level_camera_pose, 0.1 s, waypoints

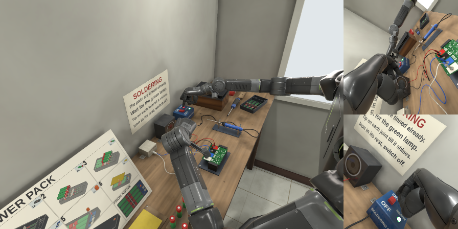R 30 584 948, -50 86 4, -86 -50 8, 0, tips 21 44 80, 18 48 125, 6 43 75, -10 40 66, -23 39 59. L 22 535 618, -13 86 49, -49 37 -79, 6, tips 17 -32 106, 18 -62 108, 6 -43 74, -10 -40 66, -22 -38 59. Base. Camera 1487, -4 56 83, 100 7 0
R507646487450586504414450508000t500500500i500500500m500500500r500500500l500500500 L506634405487586549451537421006t500500500i500500500m500500500r500500500l500500500 B500500500

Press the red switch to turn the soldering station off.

R508646487450586504414450507000i500499500r500500502 L506634405487586549451537421005m500500499 B500499500
